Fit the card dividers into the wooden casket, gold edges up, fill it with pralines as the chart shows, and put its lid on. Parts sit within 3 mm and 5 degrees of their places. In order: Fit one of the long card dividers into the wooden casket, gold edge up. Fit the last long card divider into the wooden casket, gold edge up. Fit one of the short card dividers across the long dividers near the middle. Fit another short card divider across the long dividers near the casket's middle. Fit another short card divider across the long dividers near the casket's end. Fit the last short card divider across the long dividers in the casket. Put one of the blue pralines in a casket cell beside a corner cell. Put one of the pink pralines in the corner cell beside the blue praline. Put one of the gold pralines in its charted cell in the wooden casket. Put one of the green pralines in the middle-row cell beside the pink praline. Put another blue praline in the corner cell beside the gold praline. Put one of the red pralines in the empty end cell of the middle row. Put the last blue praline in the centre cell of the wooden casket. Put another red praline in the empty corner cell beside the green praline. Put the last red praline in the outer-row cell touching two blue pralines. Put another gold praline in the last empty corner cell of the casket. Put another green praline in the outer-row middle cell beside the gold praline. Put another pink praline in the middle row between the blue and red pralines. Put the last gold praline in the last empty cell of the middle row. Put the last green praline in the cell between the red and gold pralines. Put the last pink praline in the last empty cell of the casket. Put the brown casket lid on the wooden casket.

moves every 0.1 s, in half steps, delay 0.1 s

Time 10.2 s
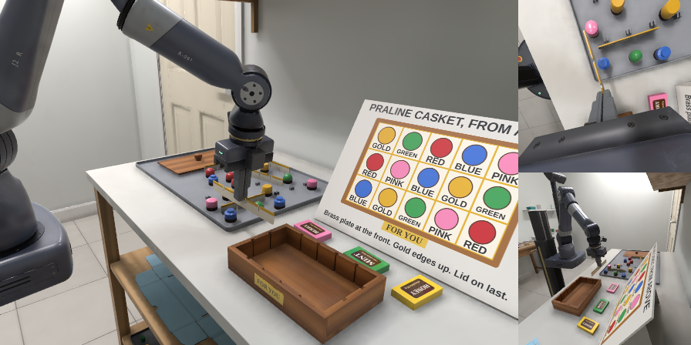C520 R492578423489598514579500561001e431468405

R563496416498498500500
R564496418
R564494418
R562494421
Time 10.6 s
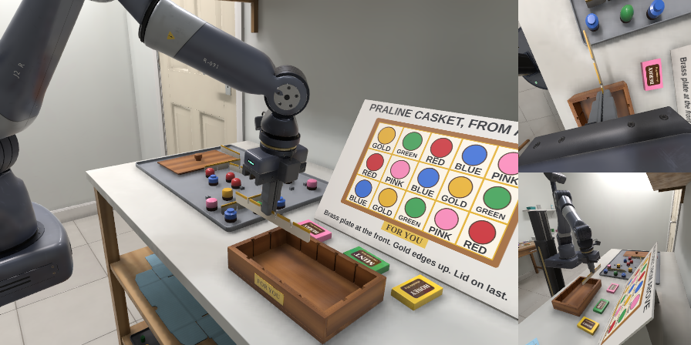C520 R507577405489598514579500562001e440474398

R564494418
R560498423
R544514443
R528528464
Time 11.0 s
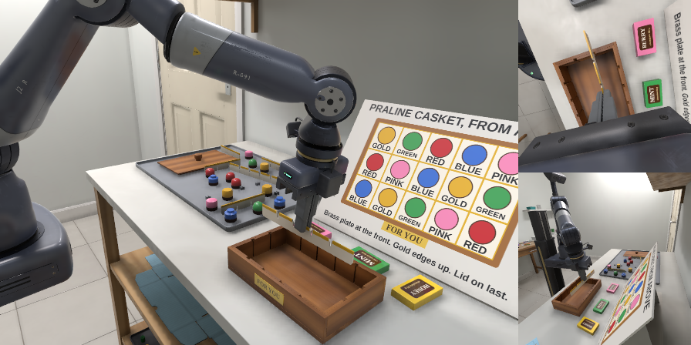C520 R520577388489598514579500562001e449484389

R513522483
hold
R498498500
hold
hold
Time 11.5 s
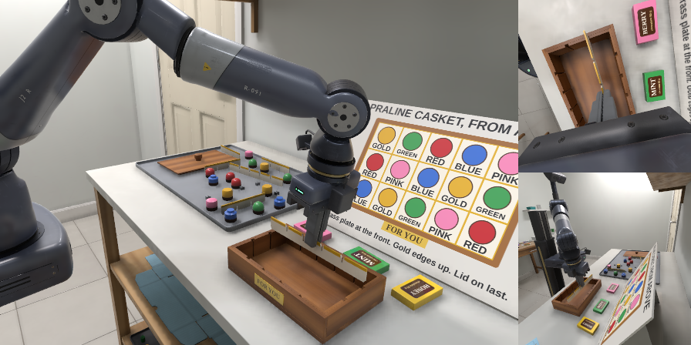C520 R523581385489598514579500562001e453489387

hold
R496498503
hold
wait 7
R496506501
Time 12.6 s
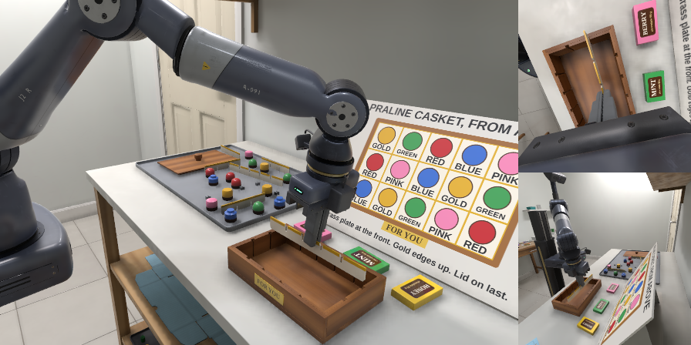C520 R523581385489598514579500562001e452488387

R496512501
R498512500
R498508498
R498508498
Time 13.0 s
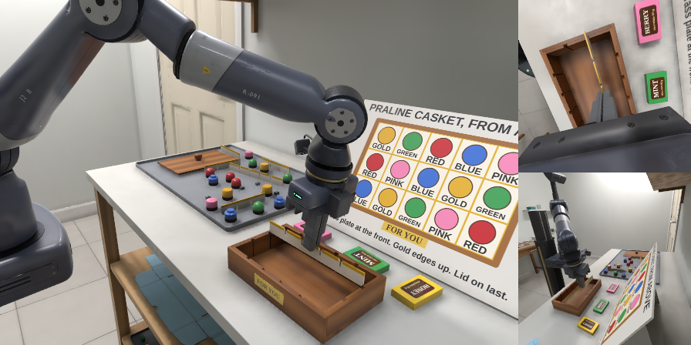C520 R522583385489598514579500562001e453489387

R498508500
R498506500
R498506500
R498504500
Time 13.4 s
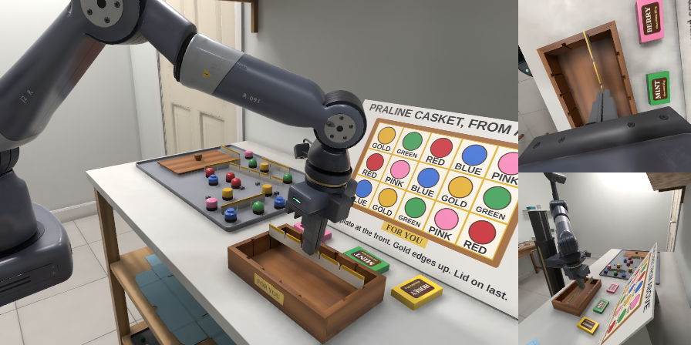C520 R522585385489598514579500562001e453489387

hold
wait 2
R498502500
R498506500
R498508500
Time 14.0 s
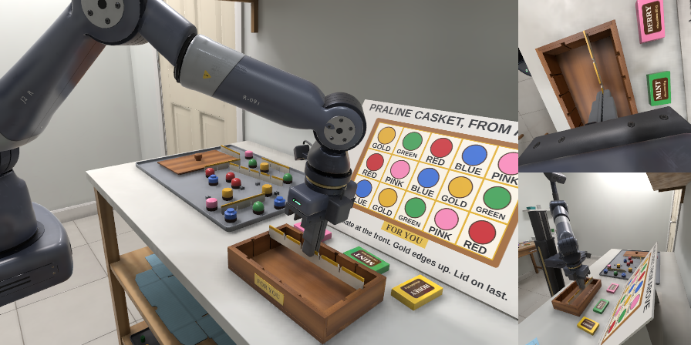C520 R522585385489598514579500562001e454490387

R498510500
R498510500
R498510500
R498510500
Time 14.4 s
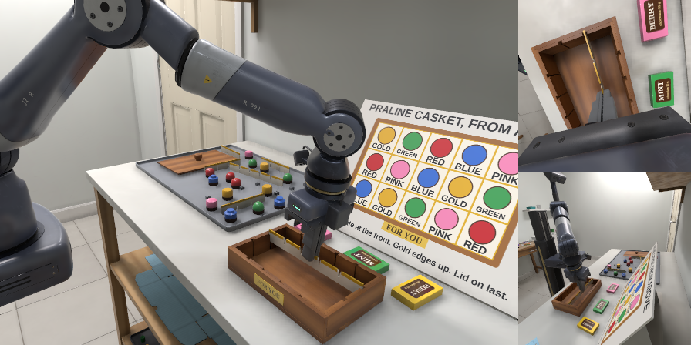C520 R522588385489598514579500562001e454491387

R498510500
R498510500
R498510500
R498510500
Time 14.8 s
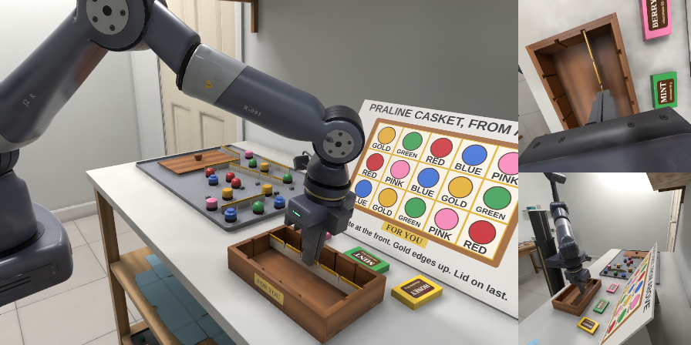C520 R522590385489598514579500562001e455492387

R498510500
R498510500
R498508500
R498508500
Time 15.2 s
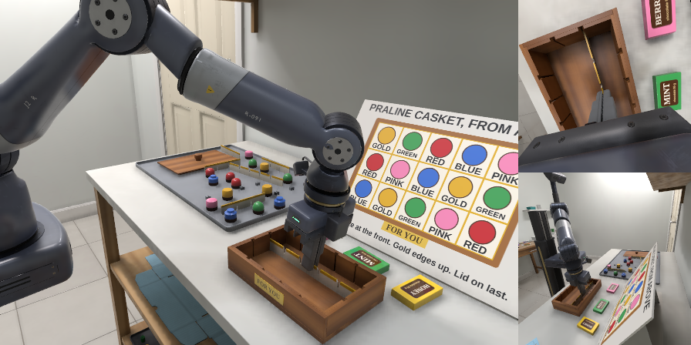C520 R522592385489598514579500562001e456493386

hold
hold
R498506500500500500511
R498504500
hold
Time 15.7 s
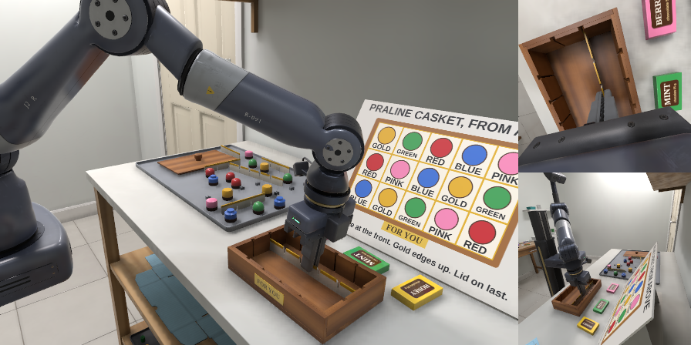C520 R522593385489598514578500562008e456493386

hold
hold
hold
R498464502
R498432509500500500503
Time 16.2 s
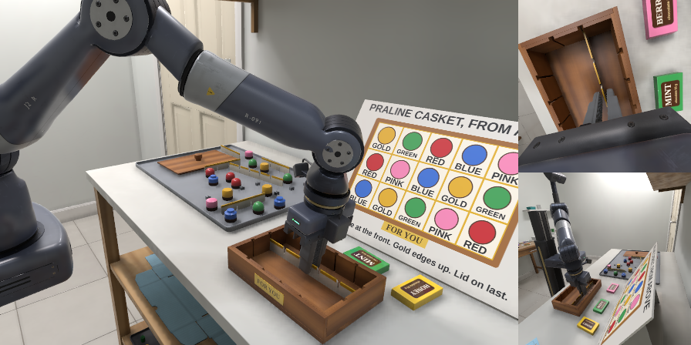C520 R522593385489598514579500562012e456493386

R491430538
R484452574500496500500
R480470598
R479486604500496500503
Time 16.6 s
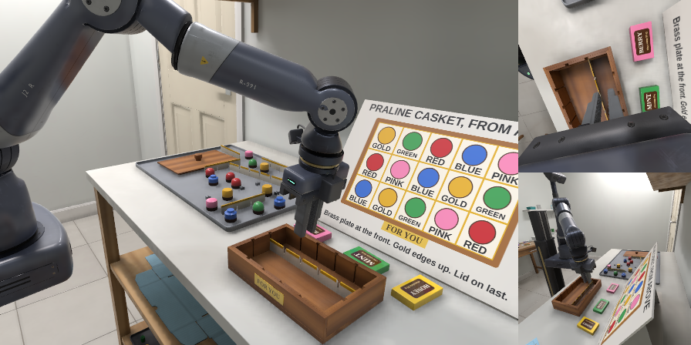C520 R520580397489598514578500563015e451486391

R480494606500496500500
R480494606500496500500
R478494606500494500500
R478494606502494500504
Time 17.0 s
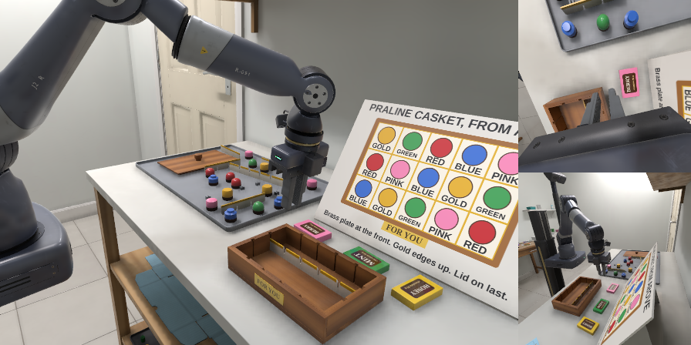C520 R516578420488598513576500565018e448482402

R478494608502496500500
R480494606500496500500
R480494608500496500500
R478494608502496500504
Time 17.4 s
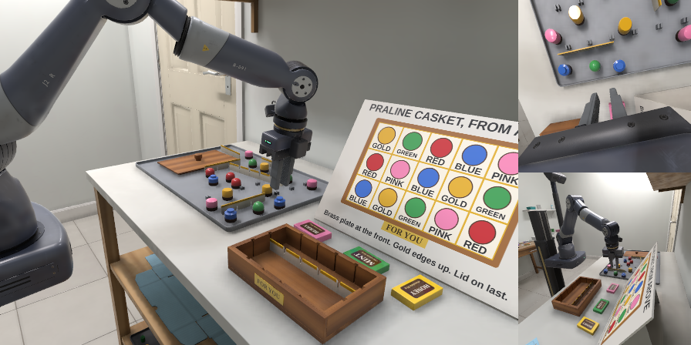C520 R511577443488599512573500568022e446482414

R478494606502496500500
R479494604502496500500
R480494606502496500500
R478494606500494500504
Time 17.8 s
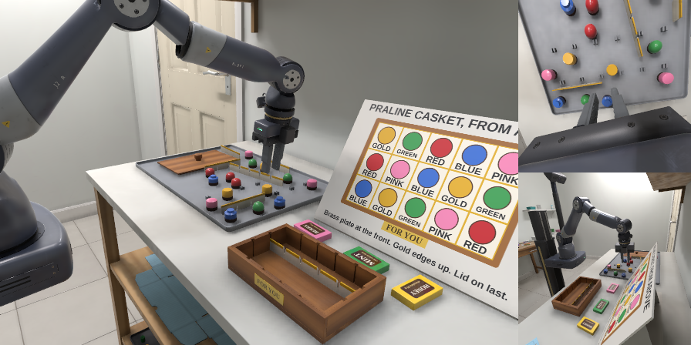C520 R507576467488598512571500570026e444484425

R478494606
R480494606502496500500
R480494606502496500500
R479498602502496500500
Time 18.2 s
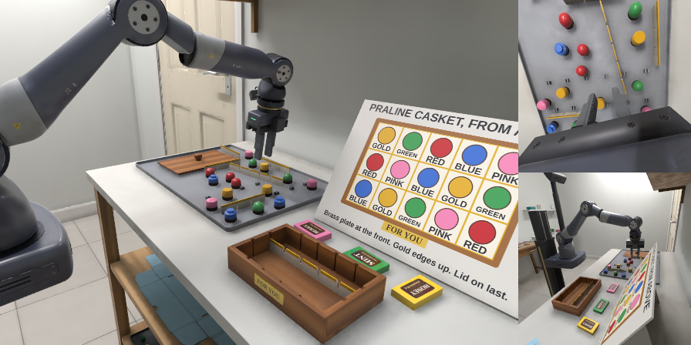C520 R503575490487598512568500573030e443491437

R482512577502496500500
R486526552500498500503
R492520524
hold
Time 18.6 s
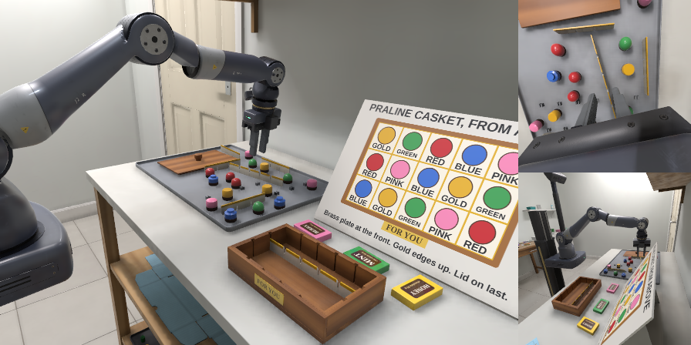C520 R499579506487599511567501574033e443500447

R500498498502500500500
hold
R500498498
hold
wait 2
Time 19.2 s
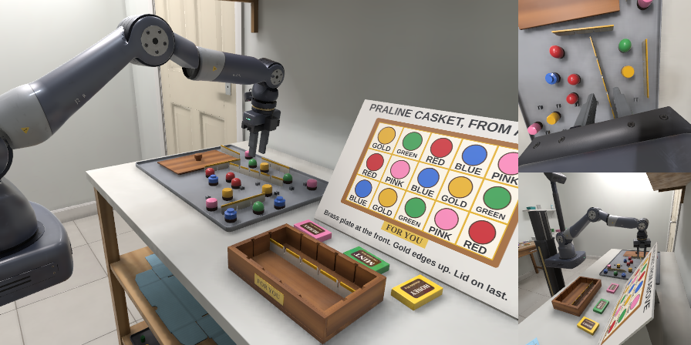C520 R499579506487598512567500574033e443500447

hold
R499498496
hold
hold
R500498498
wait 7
R496522501500500500480
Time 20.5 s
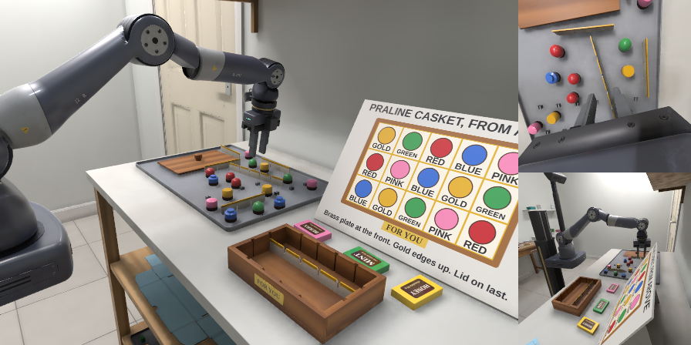C520 R499579506487598512567500574033e443500447

R493546505
R493552505500502500500
R493546503
R494538503
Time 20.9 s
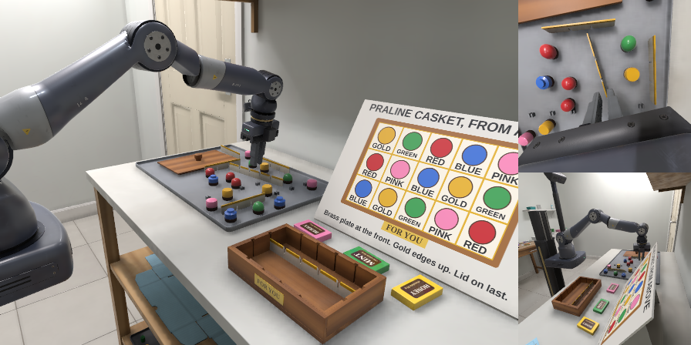C520 R498588507487598512568500574013e444503448

R494532503
R496518501
R498504500
hold
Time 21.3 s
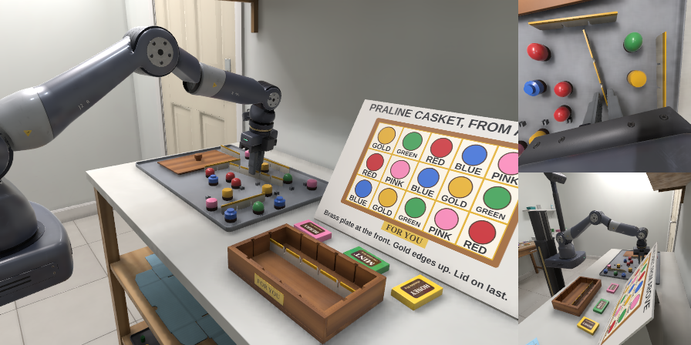C520 R497594507487598512568500574013e444506450

R500498498500500500487
R500498498
hold
hold
hold
